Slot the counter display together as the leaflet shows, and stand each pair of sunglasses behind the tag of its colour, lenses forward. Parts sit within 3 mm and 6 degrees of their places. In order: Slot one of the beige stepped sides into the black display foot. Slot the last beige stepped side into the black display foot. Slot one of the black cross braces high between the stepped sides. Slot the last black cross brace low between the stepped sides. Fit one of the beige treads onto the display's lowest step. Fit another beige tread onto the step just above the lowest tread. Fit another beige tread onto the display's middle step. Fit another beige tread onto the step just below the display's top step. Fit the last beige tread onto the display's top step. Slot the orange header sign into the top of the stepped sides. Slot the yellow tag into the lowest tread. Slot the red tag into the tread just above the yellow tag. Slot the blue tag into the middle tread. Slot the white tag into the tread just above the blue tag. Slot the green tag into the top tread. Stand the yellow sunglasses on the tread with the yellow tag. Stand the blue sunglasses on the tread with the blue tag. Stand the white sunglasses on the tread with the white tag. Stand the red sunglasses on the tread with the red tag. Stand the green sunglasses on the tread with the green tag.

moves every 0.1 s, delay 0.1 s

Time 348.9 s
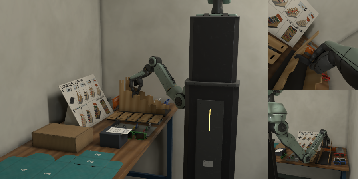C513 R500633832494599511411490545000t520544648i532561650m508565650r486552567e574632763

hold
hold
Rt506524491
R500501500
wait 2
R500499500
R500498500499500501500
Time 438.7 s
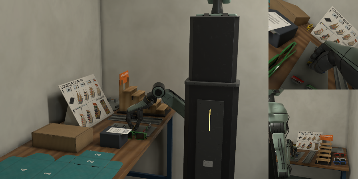C513 R496659720493600503406492532000t519545648i530565650m508564649r487548578e603650716

Rt501509498i500495499r500501497
Rt501509497i499495498m500494498r500501497
R500499500t501511496i499494498
R500492500t501512496m499493497r500500498
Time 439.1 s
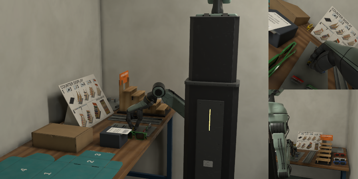C513 R496659720493600503406492532000t520546649i531564650m508564650r487549574e603650716

R500484502
R504476509t501514495i498493497r500501498
R508473518
R514476531t501516495i498492497m500492496
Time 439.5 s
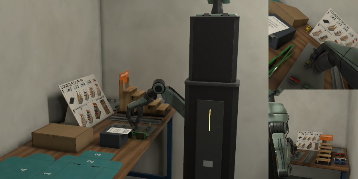C513 R497653722492600503406492532000t520546648i531564650m508564650r487549573e600650717

R519481541
R522486546t502518494m499491496r500500499
R524490547
R525493545t502519493i497491497m498490495r500500498
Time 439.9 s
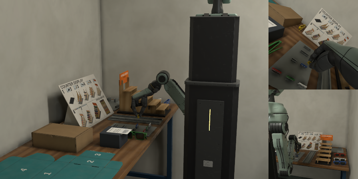C513 R506644741492600502406492532000t520547649i531564650m508564650r487550571e599650720

R526496543t502520492i497490496
R526498541t502521491m499489494r500501498
R527499540t503522491i498489495
R528500539
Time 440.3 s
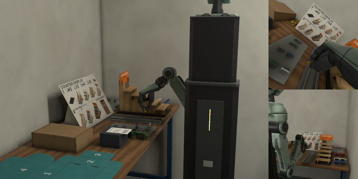C513 R517642760492600502406492532000t519547648i530563650m507563650r487551569e602650722

R528501538t503524491i498488495m500488494r500500499
R529503539
R530503540
R530502541
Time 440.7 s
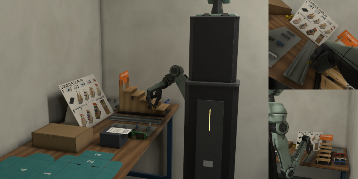C513 R529642775492600502406492532000t520547648i531563650m508563650r487551568e603650725

R530502542
R528502544
R526502546
R522502543
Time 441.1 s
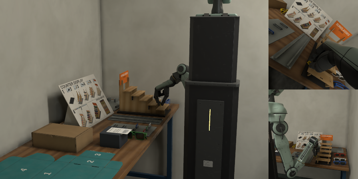C513 R543643797492600502406491532000t520547648i531563650m509563650r487551568e602648735

R516501537
R510503528
R505509516
R502511506
